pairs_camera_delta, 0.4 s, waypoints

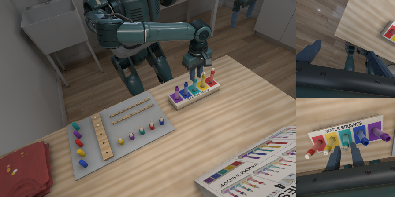R 208 -98 726, 15 65 75, -89 41 -18, 24. L 425 -361 757, 14 64 75, -77 55 -32, 110. Base. Camera 640, -14 -64 -75

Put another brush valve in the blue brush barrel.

R: position x=-9 y=-15 z=-20 rotation rx=+0.0 ry=+0.0 rz=+0.1 | L: position x=+0 y=+0 z=+0 | base forward=+0 left=+0 turn_left=+0.0
